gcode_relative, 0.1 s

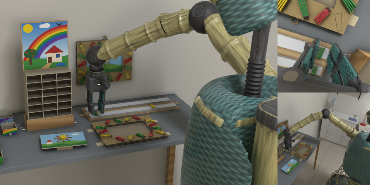R 887 53 835, -1 1 -100, 9 100 1, 30. Base. Camera -745 789 1641, 80 -46 -38, -49 -87 4

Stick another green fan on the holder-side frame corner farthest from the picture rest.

G91 G1 X0.0 Y0.0 Z0.0 A0.0 B0.1 C-0.3 S29.9
